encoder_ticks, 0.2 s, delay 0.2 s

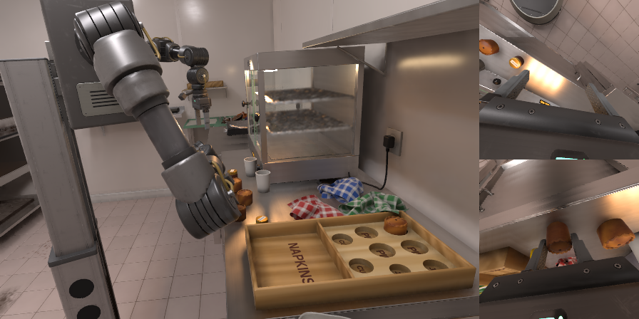R joints 17 28 -69 121 -20 -104 113, 348 -154 34, 46 -21 -87, 42 91 0, 46. L joints 97 51 -106 126 -79 -2 164, 416 325 225, 0 0 -100, 0 100 0, 110. Torso joints 945. Base. Camera 32 -913 456, 39 87 -30, 90 -43 -7
2238,2361,1262,3429,1818,865,3339,46,3153,2632,848,3485,1145,2022,3917,110,945,0,0,2048

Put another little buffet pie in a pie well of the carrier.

2212,2345,1323,3504,1864,789,3232,41,3153,2632,847,3485,1145,2022,3917,110,945,0,0,2048
